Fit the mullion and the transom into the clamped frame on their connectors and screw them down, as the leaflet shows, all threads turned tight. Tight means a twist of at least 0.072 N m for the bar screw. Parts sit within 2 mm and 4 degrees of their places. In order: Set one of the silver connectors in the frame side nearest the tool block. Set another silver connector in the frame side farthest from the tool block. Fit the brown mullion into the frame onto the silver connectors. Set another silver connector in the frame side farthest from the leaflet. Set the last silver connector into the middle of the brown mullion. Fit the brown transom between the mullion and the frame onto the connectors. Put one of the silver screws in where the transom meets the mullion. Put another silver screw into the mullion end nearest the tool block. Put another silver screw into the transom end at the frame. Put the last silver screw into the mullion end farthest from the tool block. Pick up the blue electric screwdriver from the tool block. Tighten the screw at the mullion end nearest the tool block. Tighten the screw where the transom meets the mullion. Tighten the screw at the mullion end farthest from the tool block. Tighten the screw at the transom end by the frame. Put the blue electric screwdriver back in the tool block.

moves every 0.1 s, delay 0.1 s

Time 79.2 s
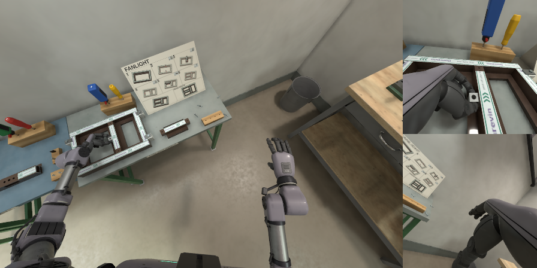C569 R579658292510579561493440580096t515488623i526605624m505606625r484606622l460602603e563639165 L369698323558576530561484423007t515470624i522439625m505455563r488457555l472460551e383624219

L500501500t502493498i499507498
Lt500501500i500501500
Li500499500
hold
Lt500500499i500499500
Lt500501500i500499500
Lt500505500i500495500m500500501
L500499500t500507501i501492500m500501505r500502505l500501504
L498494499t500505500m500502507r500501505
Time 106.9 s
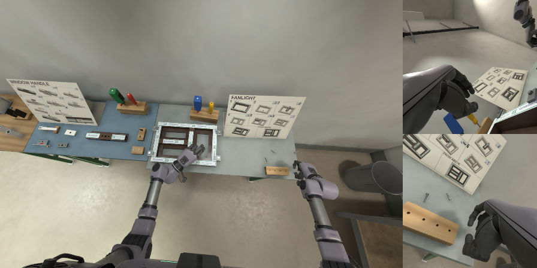C568 R636725279500600500521500598008t515530608i522562610m505543574r489540566l473537559e601640190 L498701305553546571448584485018t515469624i522436625m505436625r489460566l473463560e443655203

R497499502500504500500
R492498505500509500500
R487499506500513500500
R485498508500516500500
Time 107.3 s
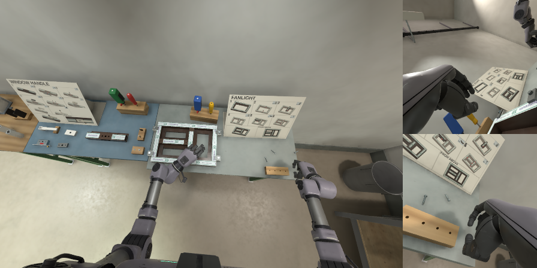C568 R635724280500600500527500596008t515530608i522562610m505543574r489540566l473537559e598641189 L498701305553546571448584485018t515469624i522436625m505436625r489460566l473463560e443655203

R484497509500518500500
R484497509500518500500
R482497509500520500500
R480496510500522499500
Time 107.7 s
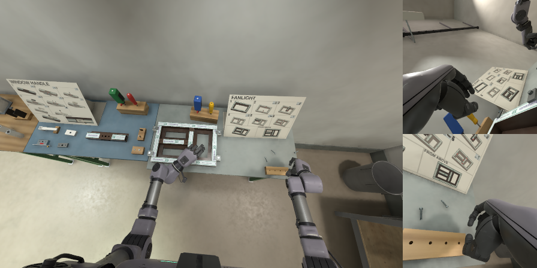C568 R628723283499600500551500586008t515530608i522562610m505543574r489540566l473537559e590646191 L498701305553546571448584485018t515469624i522436625m505436625r489460566l473463560e443655203

R478496512500525499500
R477496513500526500500
R475495513500528500500
R475495512500529500500
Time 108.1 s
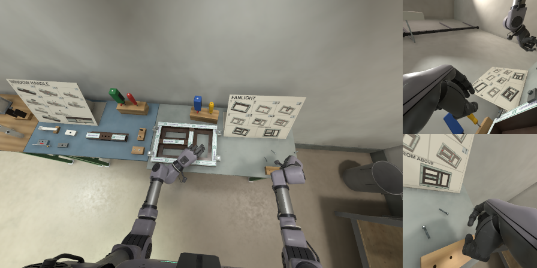C568 R619721288500600500578500562008t515530608i522562610m505543574r489540566l473537559e577652197 L498701305553546571448584485018t515469624i522436625m505436625r489460566l473463560e443655203

R475496513500528500500
R476498513499527500500
R480506510499523500500
R486515507499516500500
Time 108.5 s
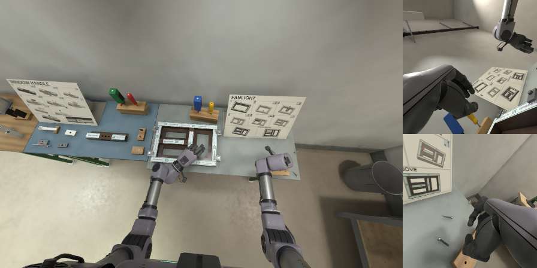C568 R608719293500600501597500524008t515530608i522562610m505543574r489540566l473537559e563655209 L498701305553546571448584485018t515469624i522436625m505436625r489460566l473463560e443655203

R493521503499508500500
R498522501
R499515500
hold
